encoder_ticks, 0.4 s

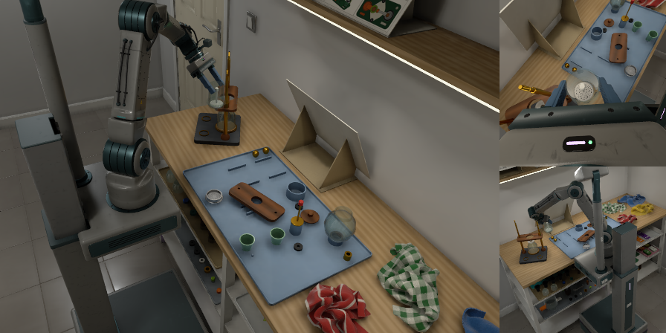R joints -46 21 2 101 -43 74 -59, 475 239 313, 39 -55 -74, -81 -58 0, 61. Torso joints 601. Base. Camera -140 -964 1024, 43 65 -63, 86 -51 7
1520,2286,2066,3200,1553,2893,1374,61,601,0,0,2048

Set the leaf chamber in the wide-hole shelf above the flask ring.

1446,2388,2083,2998,1564,2983,1321,55,601,0,0,2048
